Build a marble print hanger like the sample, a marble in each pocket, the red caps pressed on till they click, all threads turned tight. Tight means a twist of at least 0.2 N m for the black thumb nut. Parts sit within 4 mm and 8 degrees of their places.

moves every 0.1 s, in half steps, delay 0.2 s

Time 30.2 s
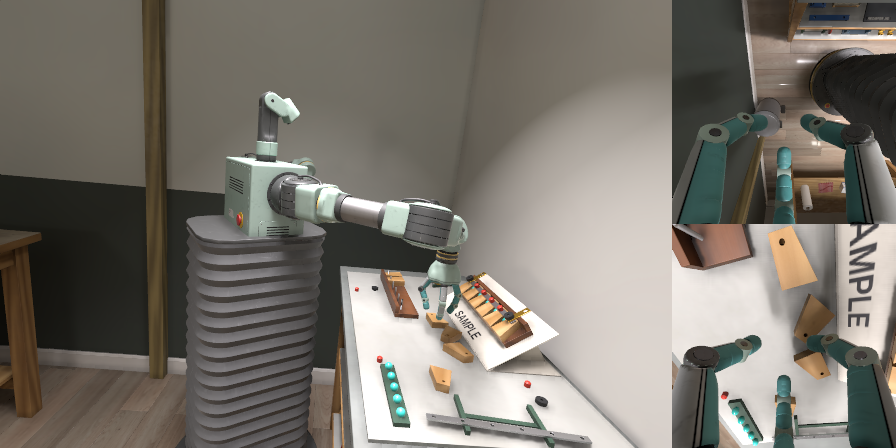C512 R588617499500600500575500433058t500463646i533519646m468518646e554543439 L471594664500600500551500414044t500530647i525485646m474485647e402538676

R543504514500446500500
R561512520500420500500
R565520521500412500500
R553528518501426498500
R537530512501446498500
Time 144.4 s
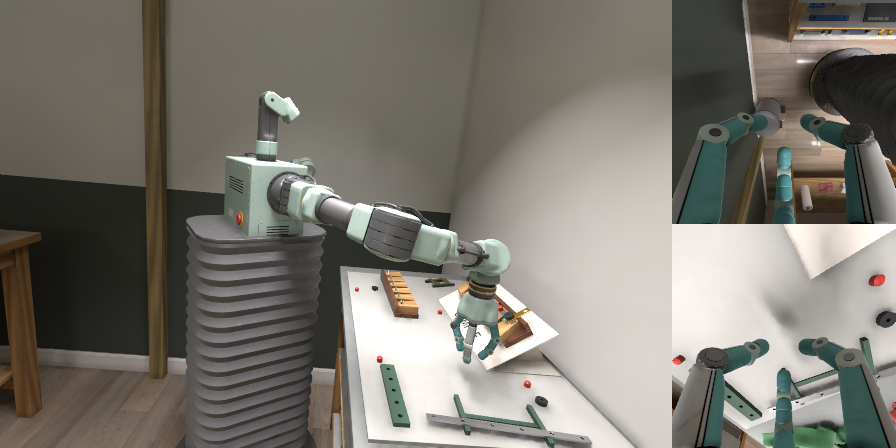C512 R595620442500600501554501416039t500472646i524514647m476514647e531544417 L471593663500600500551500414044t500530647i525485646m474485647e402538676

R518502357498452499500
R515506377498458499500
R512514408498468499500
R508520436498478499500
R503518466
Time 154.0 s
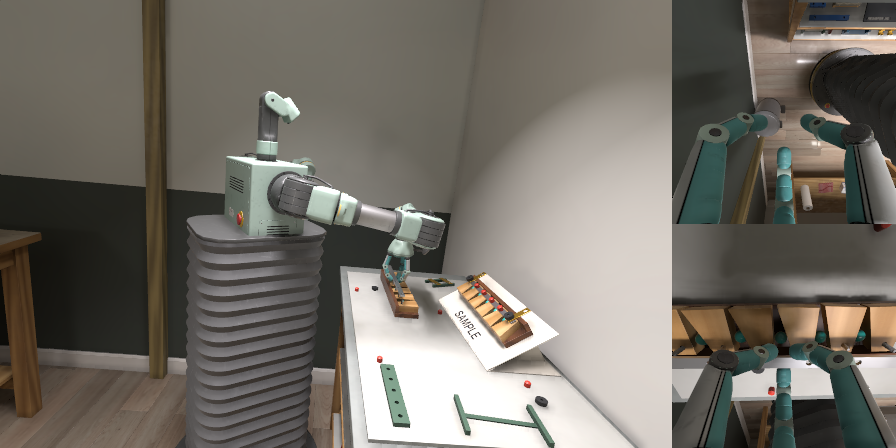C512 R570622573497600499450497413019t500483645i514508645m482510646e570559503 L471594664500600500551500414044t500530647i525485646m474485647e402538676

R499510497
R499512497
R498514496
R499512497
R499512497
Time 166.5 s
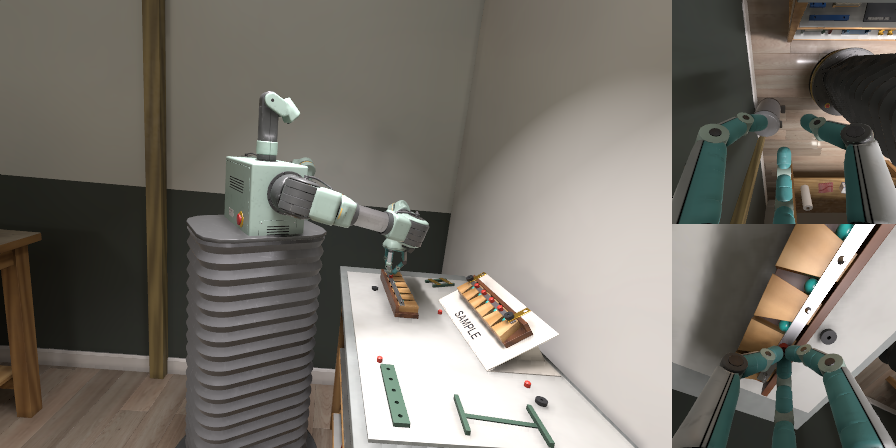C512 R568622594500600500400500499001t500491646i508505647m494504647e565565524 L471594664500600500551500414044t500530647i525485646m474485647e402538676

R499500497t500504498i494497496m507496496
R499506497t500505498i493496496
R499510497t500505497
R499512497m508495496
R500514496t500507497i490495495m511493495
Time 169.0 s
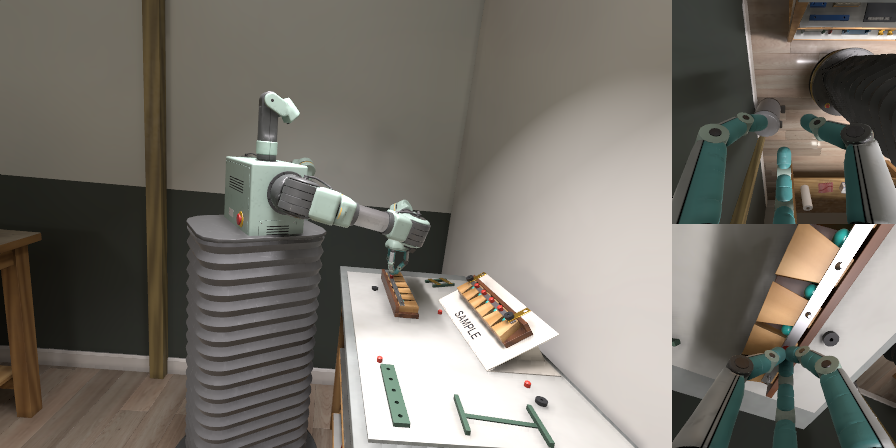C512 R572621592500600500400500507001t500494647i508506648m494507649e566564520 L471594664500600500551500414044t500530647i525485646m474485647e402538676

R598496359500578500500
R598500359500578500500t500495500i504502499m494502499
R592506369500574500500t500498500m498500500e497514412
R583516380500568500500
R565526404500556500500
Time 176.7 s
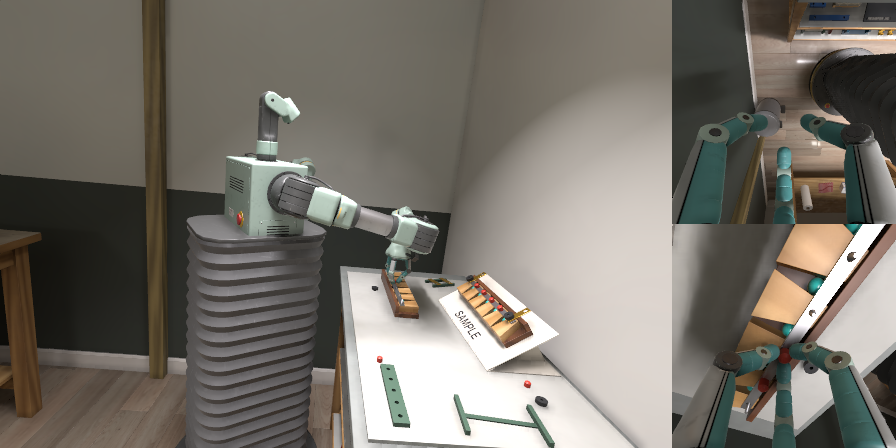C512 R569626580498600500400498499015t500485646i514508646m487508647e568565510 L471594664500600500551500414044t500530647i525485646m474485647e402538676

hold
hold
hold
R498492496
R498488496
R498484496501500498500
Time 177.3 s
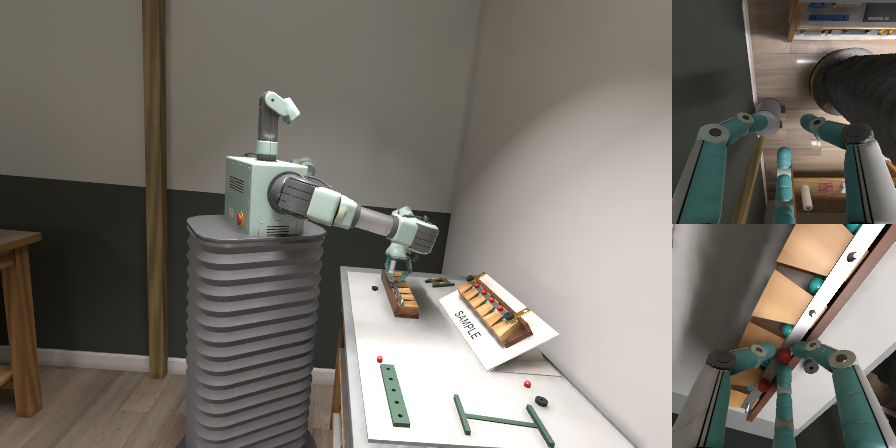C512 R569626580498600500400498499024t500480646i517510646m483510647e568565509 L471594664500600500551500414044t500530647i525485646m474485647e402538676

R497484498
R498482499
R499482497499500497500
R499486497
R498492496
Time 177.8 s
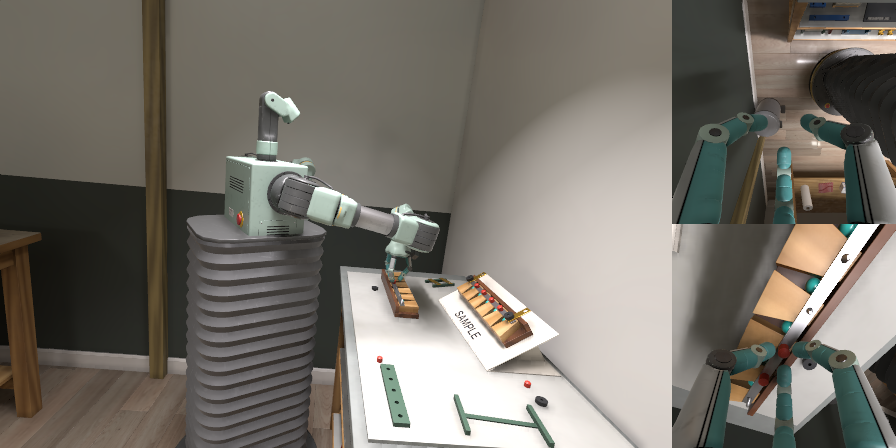C512 R569623580499600500400499499024t500480646i517510646m483510647e569563509 L471594664500600500551500414044t500530647i525485646m474485647e402538676

hold
Rt500501500i498499500m502498500
Rt500504500i496498500m504497500
hold
Rt500504501i496498500m504497500
Rt500504501i496498500m504498500
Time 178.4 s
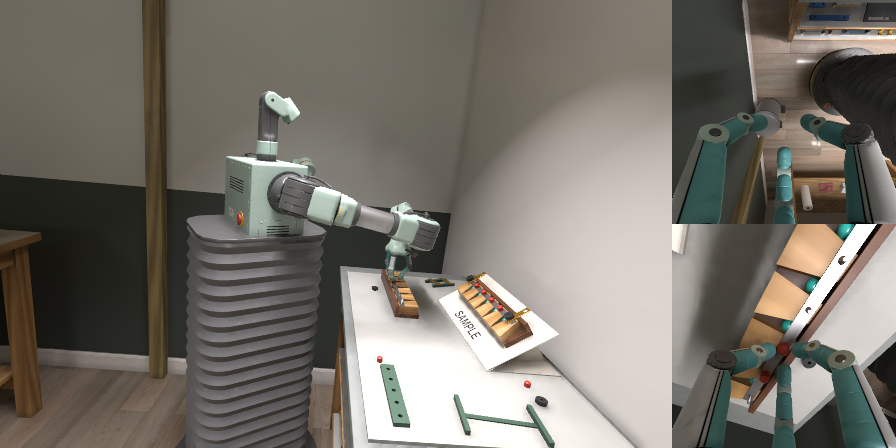C512 R569622580500600500400500499021t500481646i516509646m484509647e569562509 L471594664500600500551500414044t500530647i525485646m474485647e402538676

Rt500504500i496498500m504498500
Rt500505500i496498500m505498500
Rt500506500i496497500m505497500
Ri496497500m505497500
Rt500505500i496497500m505497500
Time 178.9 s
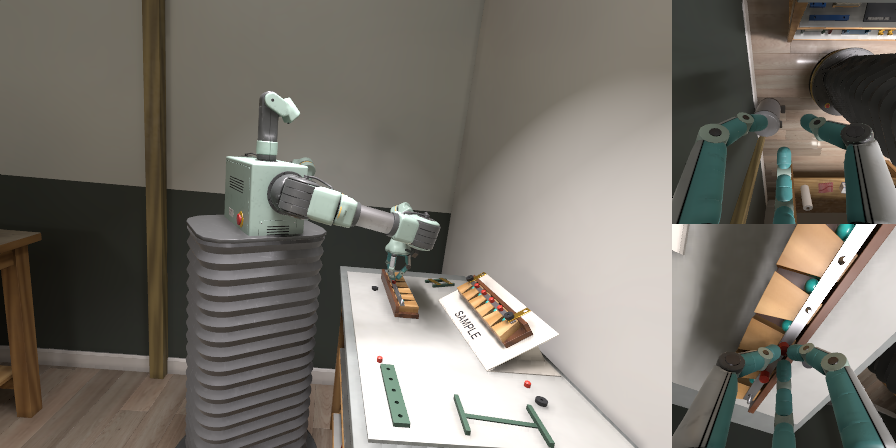C512 R569622580500600500400500499008t500488647i511506647m490506647e569562509 L471594664500600500551500414044t500530647i525485646m474485647e402538676

Rt500505500i495498500
R499502497t500505498i495497497m506497497
R499506497t500506497i494497496m507496496
R499510497t500506497i494496496
R499512497
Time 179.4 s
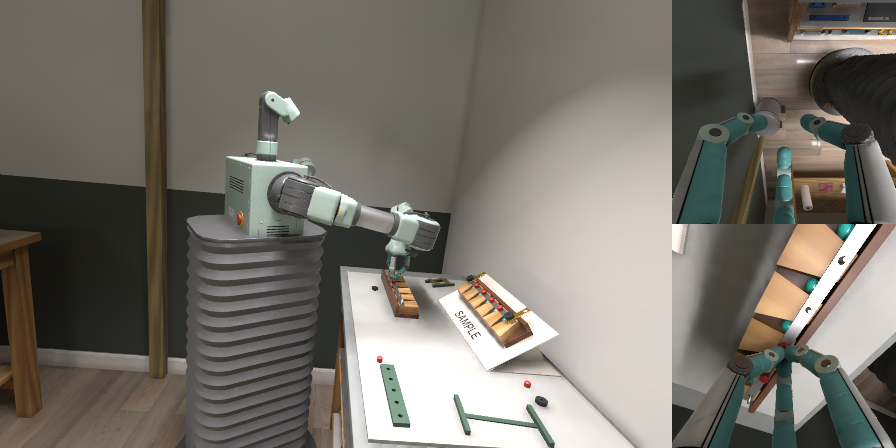C512 R569622580500600500400500499000t500493648i507504647m494504648e569563509 L471594664500600500551500414044t500530647i525485646m474485647e402538676

R498514496t500508496i491495495m510494494
R499518494e494522501
R500522496
R500526496
R500530496
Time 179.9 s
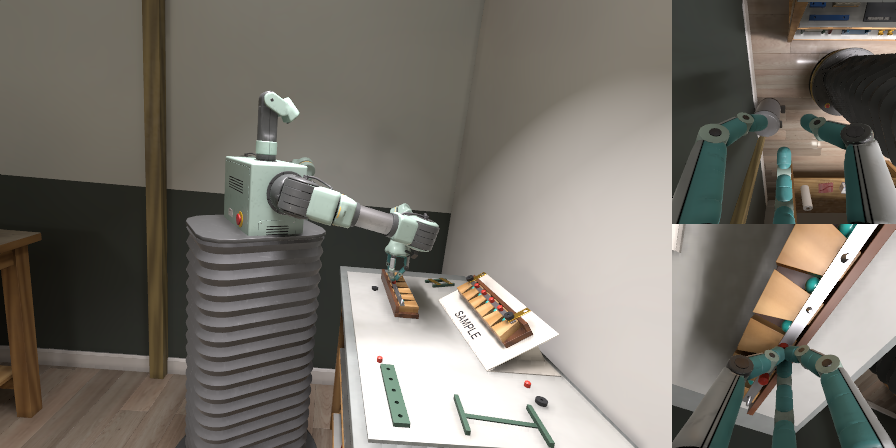C512 R569623580500600500400500499000t500494647i507504647m494504648e569564509 L471593664500600500551500414044t500530647i525485646m474485647e402538676

R500534496m510494495
R500540496
R500544496
R501500498500500500500
R502500497499500502500
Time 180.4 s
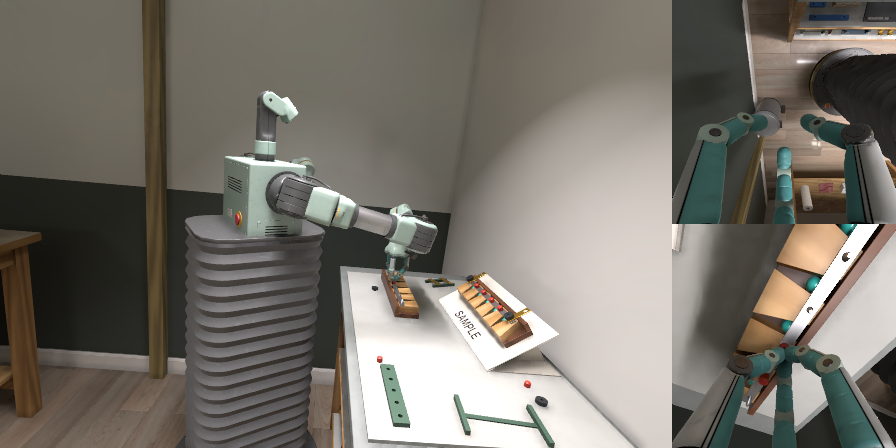C512 R569624580501600501400501499000t500494647i507504646m494504647e568565510 L470593663500600500551500414044t500530647i525485646m474485647e402538676

hold
hold
hold
hold
R499478476t500506497m509494495 L498496496500464500500t500495500i497502501m504502500
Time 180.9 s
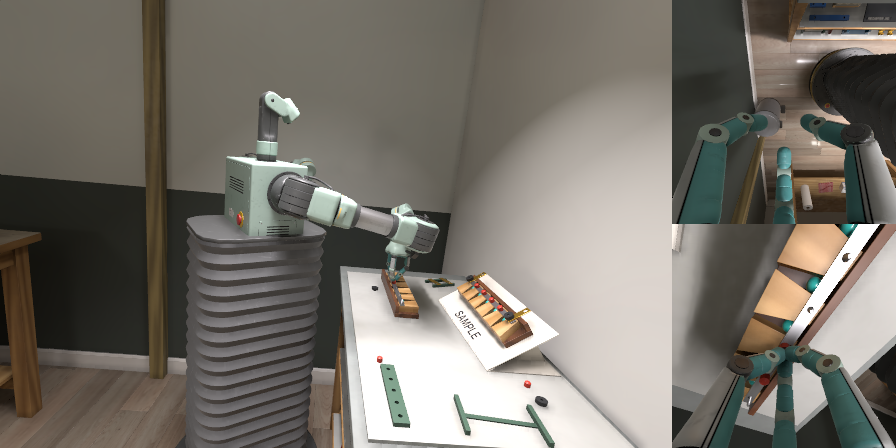C512 R569623580499600500400499499000t500494647i508505647m494505648e568564510 L471594664500600500551500414044t500530647i525485646m474485647e402538676

R498454451t500498499i498499498m501498497 L499496497501434498500
R500436412t500485500i511506500m488506499 L499496497501436498500t500495500i496502500m504502500
R500434379t500480500i518511500m481511499 L499496494501462498500t500497499i497502499m503502499
R500440357t500480500i518511500m481511500 Lt500492497i490506496m510506496
R498446349i512507500 Lt500497499i497502499m503502499
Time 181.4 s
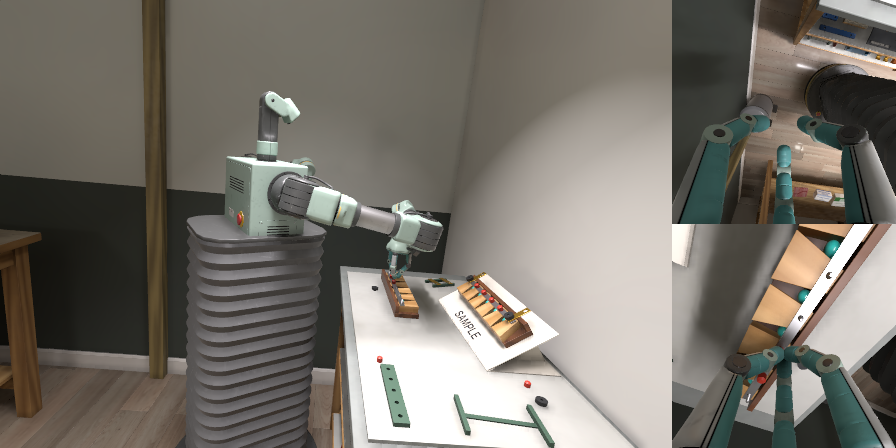C512 R569617572500600500400500499008t500486647i510506646m490506646e571559498 L471593664500600500574500432036t500525647i522487647m478487647e401539676

R501448348m494503500 Lt500494498i493504497m507504497
R501450348 L500498500t500504502i504498502m496498502
R501450348
R498450349
R498450351
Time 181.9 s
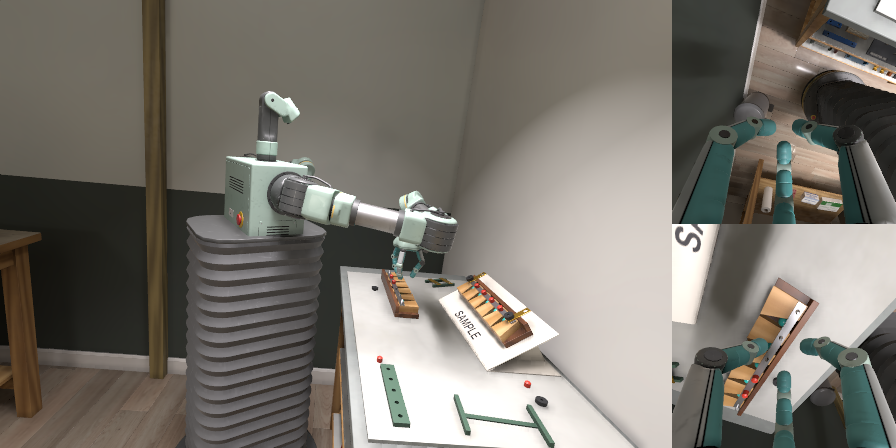C512 R570607544500600501400500499043t500470647i525515646m474515647e569553473 L471593663500600500576500435022t500519645i516490644m484491644e401539676

R499452354
R499456366
R498462382
R499472406
R499480428
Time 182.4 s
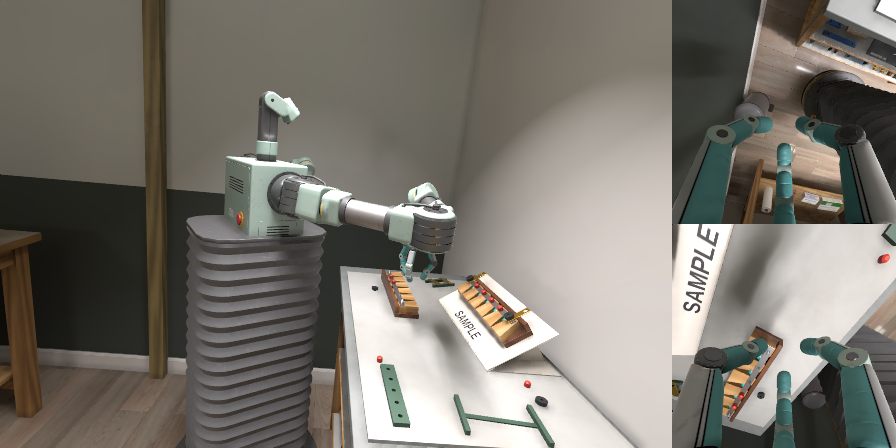C512 R570596510500600501400500499043t500470647i526515646m474515647e554545440 L471593663500600500576500435032t500524647i521488646m480488646e401539676

R498488456
R498492477
hold
hold
hold
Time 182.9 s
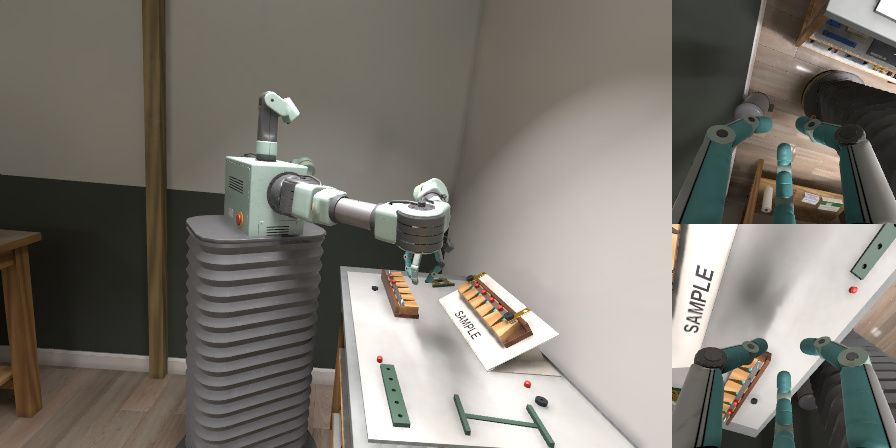C512 R570593499500600500400500499043t500470647i526515646m474515647e548543432 L471593663500600500576500435032t500524647i521488646m480488646e402539676

hold
hold
hold
R497498501 L498496496
hold
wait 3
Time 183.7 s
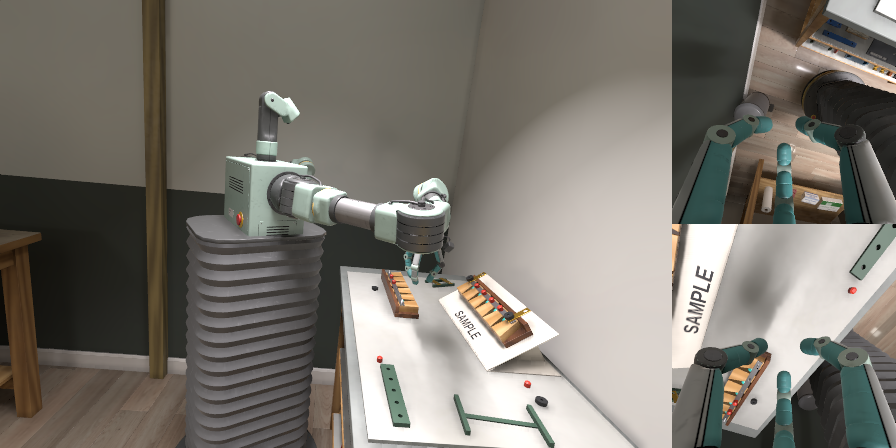C512 R570593499500600500400500499043t500470647i526515646m474515647e548543432 L471593663500600500576500435032t500524647i521488646m480488646e402539676

B500500496
B500501488
B500503479
B500504471
B500505463
B500505454
B500506447
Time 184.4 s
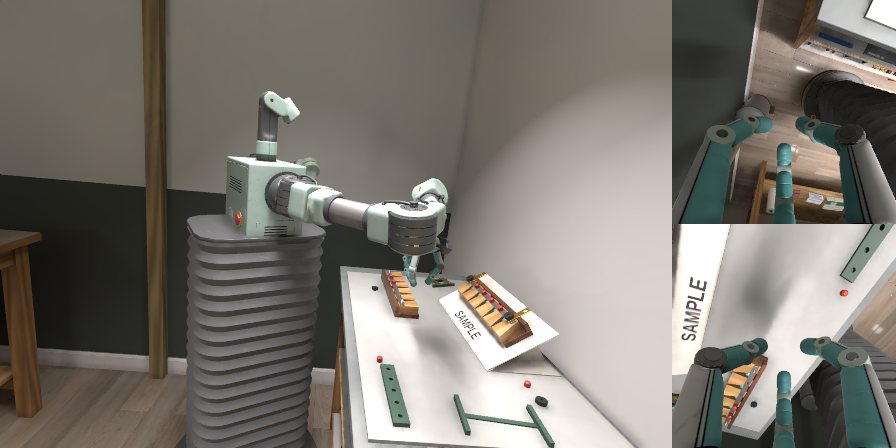C512 R566593491500600500400500506043t500470647i526515646m474515647e539543425 L479593662500600500571500430032t500524647i521488646m480488646e412539680

L498498499 B500507440
B500508435
B500509429
B500509425
B500510420
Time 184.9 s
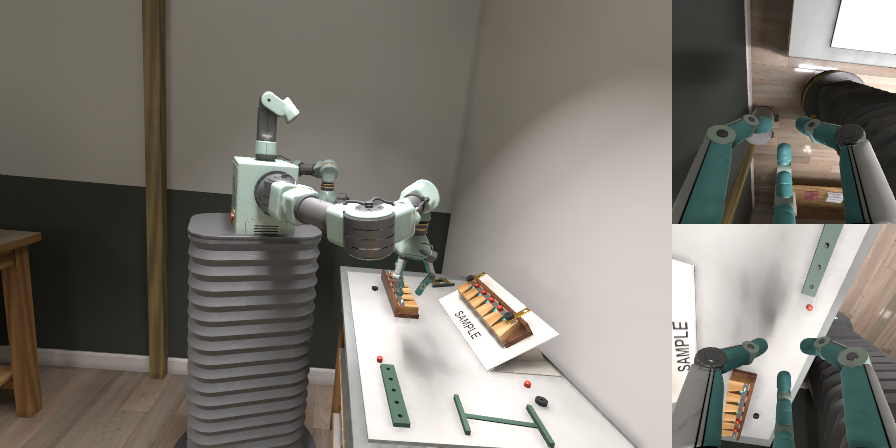C512 R553593470500600500404500527043t500470647i526515646m474515647e510543411 L503593655500600500555500416032t500524647i521488646m480488646e443539687

B500510418
B500510416
B500510415
B500510414
B500510415
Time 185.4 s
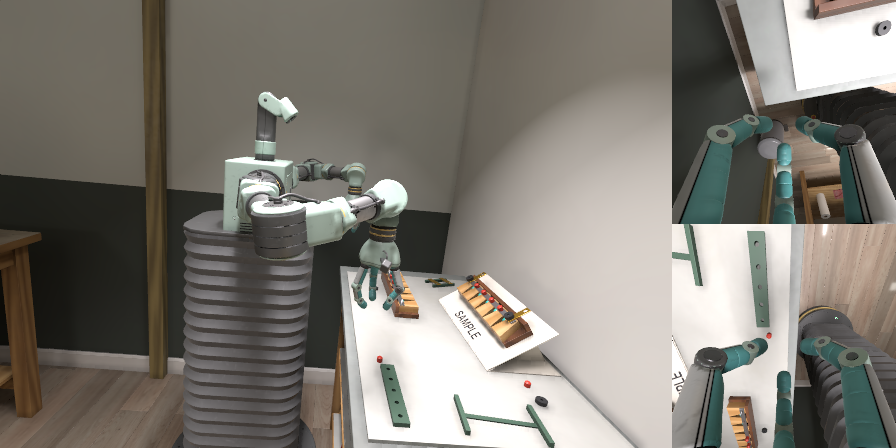C512 R527593446500600500416500554043t500470647i526515646m474515647e468543401 L533593638500600500528500404032t500524647i521488646m480488646e486539685

B500510416
B500510419
B500510422
B500509427
B500508432
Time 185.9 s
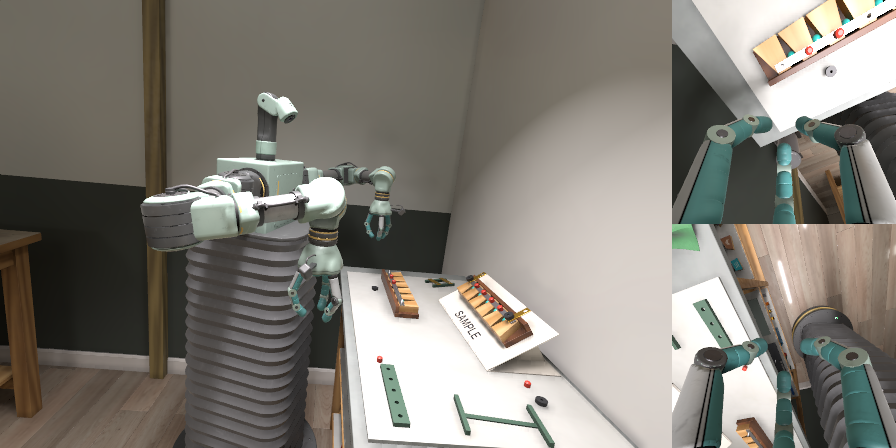C512 R493593430500600500436500577043t500470647i526515646m474515647e424543405 L557593611500600500498500400032t500524647i521488646m480488646e526539671

B500507438
B500507444
B500506451
B500505458
B500504466
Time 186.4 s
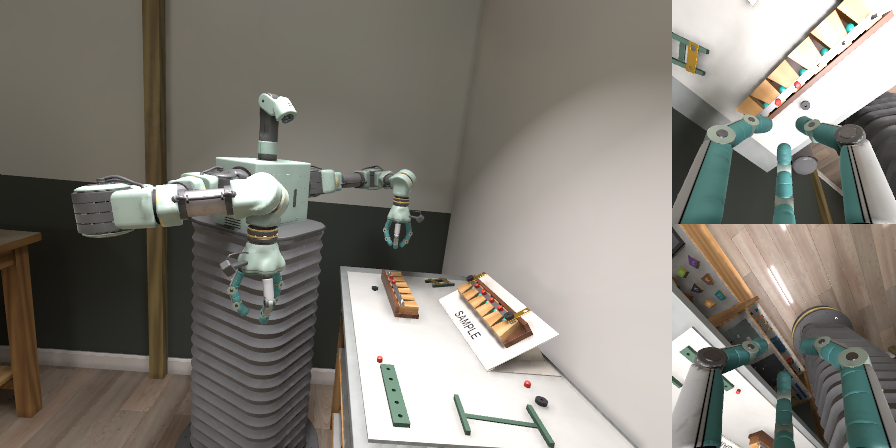C512 R466593425500600500455500589043t500470647i526515646m474515647e395543416 L570593586500600500475500403032t500524647i521488646m480488646e552539653

B500503475
B500502484
B500501492
hold
hold
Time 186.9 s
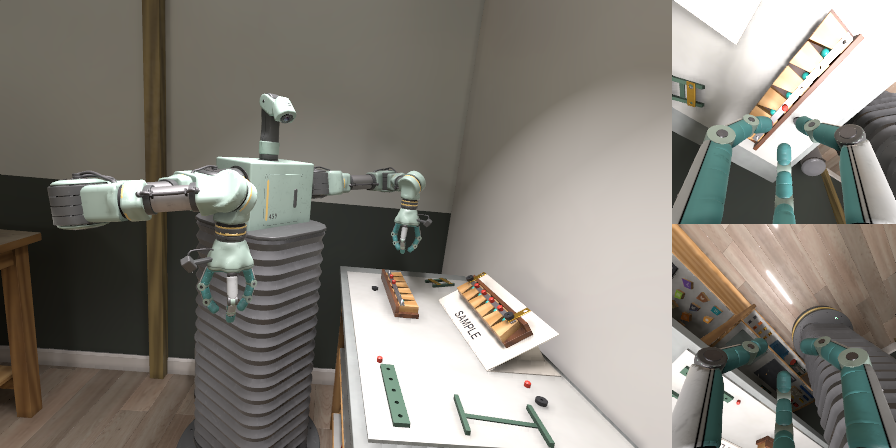C512 R454593425500600500464500593043t500470647i526515646m474515647e385543422 L573593576500600500466500406032t500524647i521488646m480488646e560539645

L529506521500490500500
L561518542500480500500
L596534565500468500500
L615546577500462500500
L625554583500458500500
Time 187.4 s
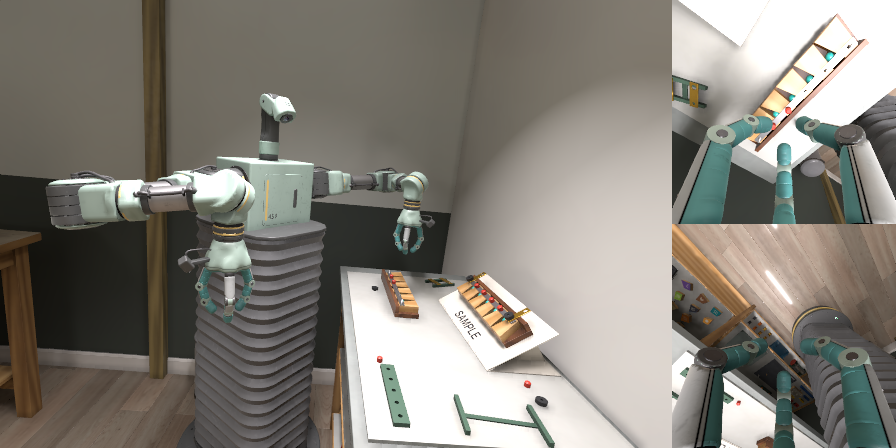C512 R454593425500600500464500593043t500470647i526515646m474515647e384543422 L577594577500600500470500405032t500524647i521488646m480488646e560539646

L628558585500456500500
L628560585501454498500
L628560585501454498500
L628560585501456498500
L626558581501456498500
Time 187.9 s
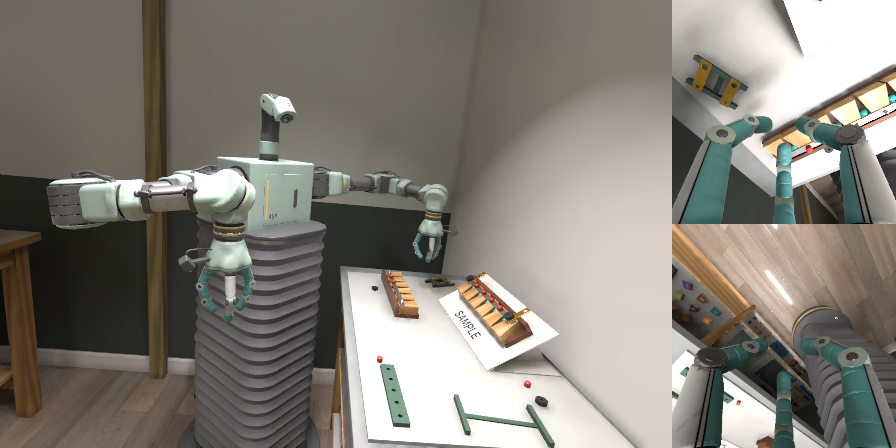C512 R454593425500600500464500593043t500470647i526515646m474515647e384543422 L603606594499600500499499400032t500524647i521488646m480488646e558543648

L614556574499460497500
L597554563499464497500
L572550547499474497500
L547544530501482498500
L524530515
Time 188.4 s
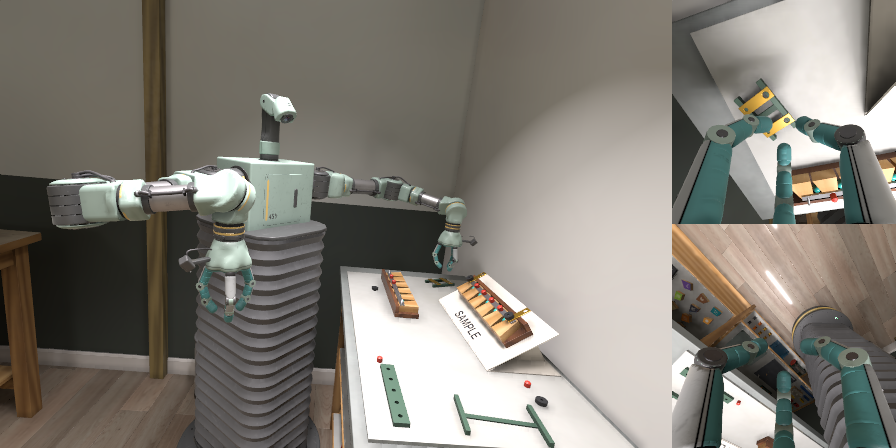C512 R454593425500600500464500593043t500470647i526515646m474515647e384543422 L628619611499600499529500404032t500524647i521488646m480488646e565547639

L508516505501496498500
hold
hold
hold
hold
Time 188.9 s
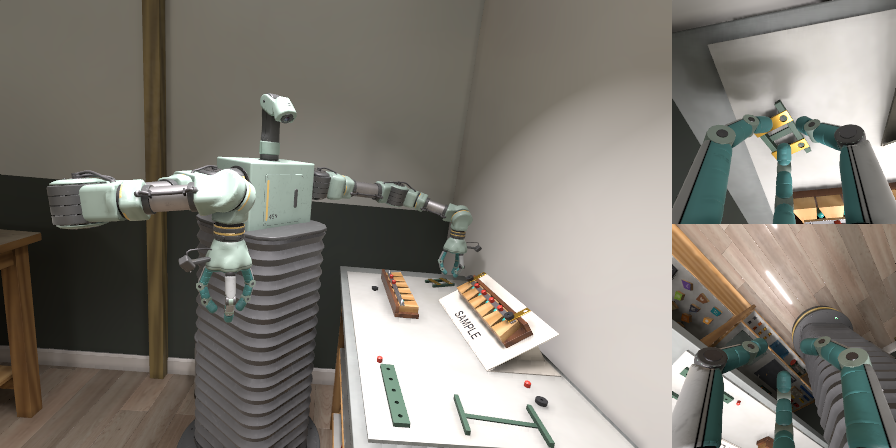C512 R454593425500600500464500593043t500470647i526515646m474515647e384543422 L635625615500600500537500407032t500524647i521488646m480488646e568550632

hold
L497496498
hold
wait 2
L493522503
L491546506
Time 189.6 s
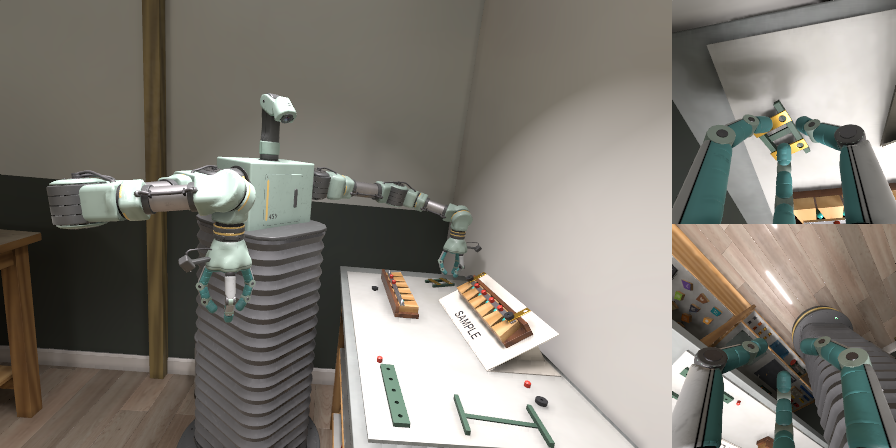C512 R454593425500600500464500593043t500470647i526515646m474515647e384543422 L635625614500600500537500407032t500524647i521488646m480488646e568550632

L491558506
L493552503
L496534500
L496518500t500495500i497502500m503501500
L497506501i496502500m504502500
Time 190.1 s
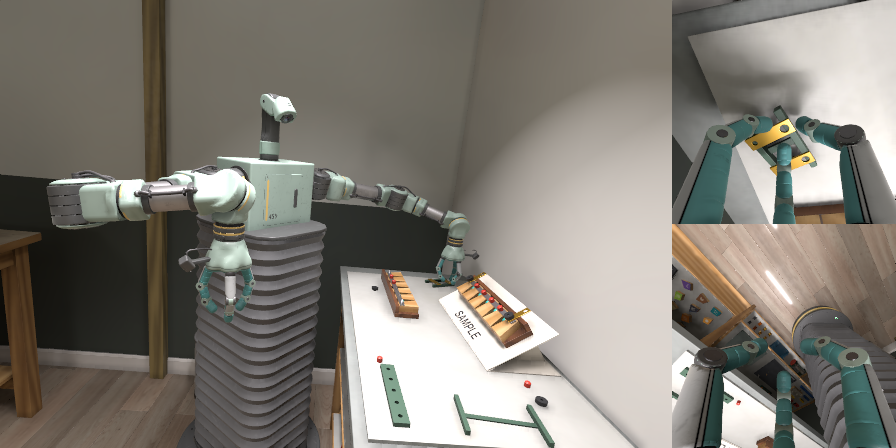C512 R454593425500600500464500593043t500470647i526515646m474515647e384543422 L634635615500600500537500407032t500524647i521488646m480488646e568555631

Li496502500
Lt500498499i497502499m502501499
L497496501t500494498i493504497m506504497
L497486501t500495498i494503497m505503498
L497476501e503484499
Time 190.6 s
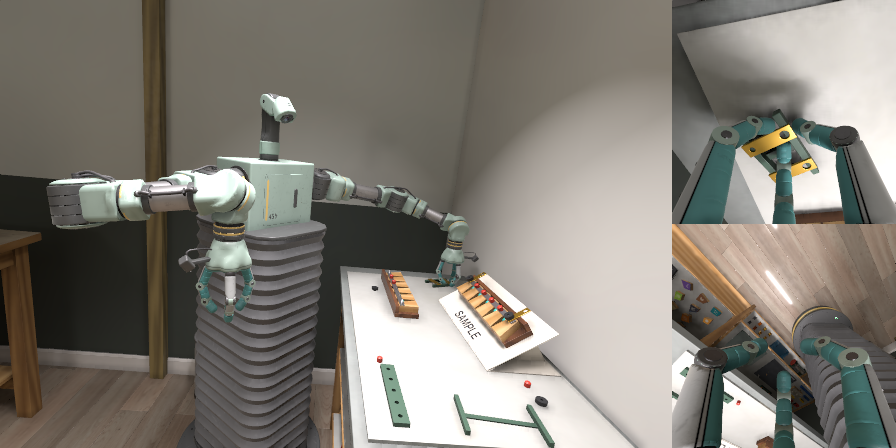C512 R454593425500600500464500593043t500470647i526515646m474515647e384543422 L634636615500600500537500407024t500519646i517490646m483490646e568556630

L497464501m505502498
L497460501
L496468500m506502497
Li495502498m505502498
L497492501
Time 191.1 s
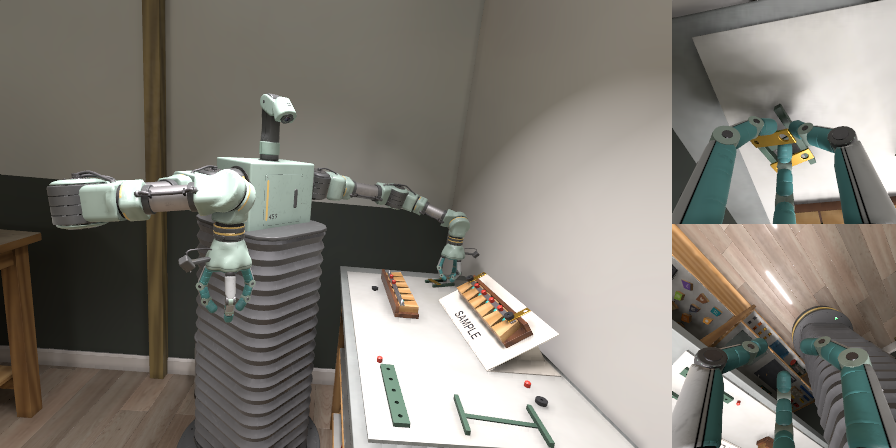C512 R454593425500600500464500593043t500470647i526515646m474515647e384543422 L634631615500600500537500407019t500515645i516492645m484492645e568552632

hold
hold
hold
L483470486503514499500
L464448467504532500500
L436440437509554501500
